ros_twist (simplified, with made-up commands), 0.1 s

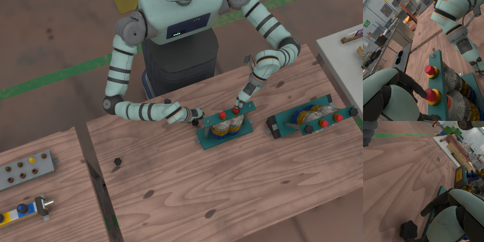R 462 -99 45, 0 0 -100, 2 100 0, 28, tips 13 11 104, 13 68 105, 5 36 62. L 534 58 225, 2 -3 -100, -51 86 -3, 21, tips 13 -16 104, 12 -62 104, 6 -36 62. Base. Camera 1036 -366 1525, -37 13 -92, 37 93 -1

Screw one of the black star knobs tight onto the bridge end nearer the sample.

right_twist: {linear: {x: -0.001, y: -0.001, z: -0.071}, angular: {x: 0.00, y: -0.04, z: -0.11}}
right_gripper: {position: 0.028}
right_thumb: {thumb_x: 0.000, thumb_y: 0.000, thumb_z: 0.000}
right_index: {index_x: 0.000, index_y: 0.000, index_z: 0.000}
right_middle: {middle_x: 0.000, middle_y: 0.000, middle_z: 0.000}
left_twist: {linear: {x: 0.000, y: 0.000, z: 0.000}, angular: {x: 0.00, y: 0.00, z: 0.00}}
left_gripper: {position: 0.021}
left_thumb: {thumb_x: 0.000, thumb_y: 0.000, thumb_z: 0.000}
left_index: {index_x: 0.000, index_y: 0.000, index_z: 0.000}
left_middle: {middle_x: 0.000, middle_y: 0.000, middle_z: 0.000}
cmd_vel: {linear: {x: 0.000, y: 0.000}, angular: {z: 0.00}}
